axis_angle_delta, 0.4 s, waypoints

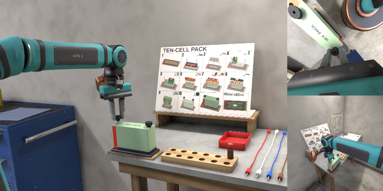R 437 234 135, 0 0 -100, -99 -12 0, 24. Base. Camera 140 -806 412, 36 91 -19, 92 -38 -7

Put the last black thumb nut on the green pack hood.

position: 0.0 0.0 -0.5; rotation: 0.00 0.01 -1.00 8.0; gripper: 1.4
base: 0.0 0.0 0.0
